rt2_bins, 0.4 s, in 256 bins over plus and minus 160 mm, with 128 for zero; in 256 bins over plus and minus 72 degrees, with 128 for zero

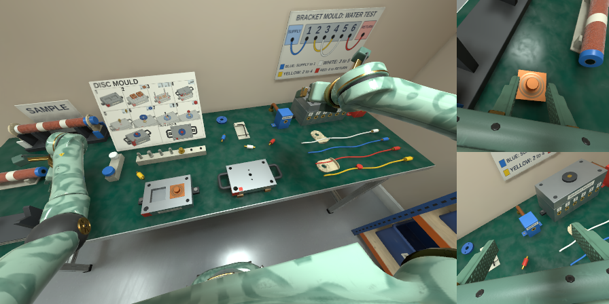R 529 -389 291, 76 -31 -56, -39 -92 -1, 110. L 538 551 54, -12 68 -72, 99 17 0, 40. Base. Head -12 51. Camera 151 -16 560, 62 -13 -78, -21 -98 0

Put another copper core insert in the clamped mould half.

0 128 128 128 128 128 128 0 127 134 123 128 128 128 163 128 128 128 128 128
